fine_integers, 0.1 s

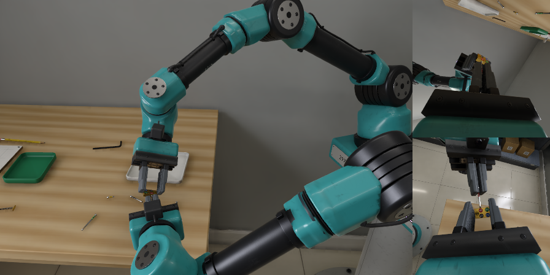R 802 5 162, 29 75 -60, 94 -12 31, 30. L 808 54 153, -7 -98 -17, 100 -6 -7, 4. Camera 866 622 664, -25 -81 -52, -95 30 -1
80156,455,16230,-17651,-18134,-11679,2982,80794,5410,15327,13620,13507,-12186,434

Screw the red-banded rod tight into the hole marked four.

80160,466,16227,-17641,-18137,-11677,0,80810,5430,15303,15532,9781,-9108,226
